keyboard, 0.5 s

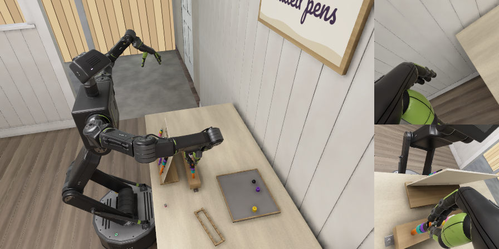R -13 882 824, 0 100 -1, -85 1 52, 4, tips 14 36 124, 24 55 126, 6 55 125, -10 43 56, -22 42 51. L -272 688 1553, 0 100 0, -96 0 -29, 96, tips 15 12 123, 21 -106 124, 4 -106 125, -13 -107 122, -28 -104 102. Base. Camera 1035, -3 62 79, 100 5 0

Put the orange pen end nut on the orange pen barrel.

R> d1 e58 x4 L> s1
